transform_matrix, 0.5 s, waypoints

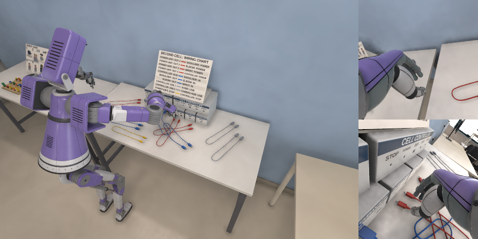R 537 -369 67, 10 0 -99, 15 -99 2, 25, tips 15 26 124, 24 67 125, 6 67 126, -10 40 66. L 469 310 196, 7 -7 -99, -78 -62 -2, 25, tips 15 -27 124, 24 -67 125, 7 -67 125, -10 -41 66. Base. Camera -440 -948 1113, 64 34 -69, 44 -90 -3
right matrix: 0.984 0.145 0.103 0.537 0.146 -0.989 -0.002 -0.369 0.102 0.017 -0.995 0.067; gripper: 0.025; thumb: 0.015 0.026 0.124; index: 0.024 0.067 0.125; middle: 0.006 0.067 0.126; ring: -0.010 0.040 0.066
left matrix: 0.619 -0.782 0.074 0.469 -0.779 -0.623 -0.068 0.310 0.099 -0.016 -0.995 0.196; gripper: 0.025; thumb: 0.015 -0.027 0.124; index: 0.024 -0.067 0.125; middle: 0.007 -0.067 0.125; ring: -0.010 -0.041 0.066
base: 0.000 0.000 0.000

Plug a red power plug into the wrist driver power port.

right matrix: 0.982 0.156 0.110 0.557 0.157 -0.988 -0.004 -0.370 0.108 0.022 -0.994 0.015; gripper: 0.026; middle: 0.006 0.068 0.126
left matrix: 0.612 -0.787 0.076 0.469 -0.785 -0.616 -0.067 0.309 0.099 -0.018 -0.995 0.196; middle: 0.006 -0.066 0.125
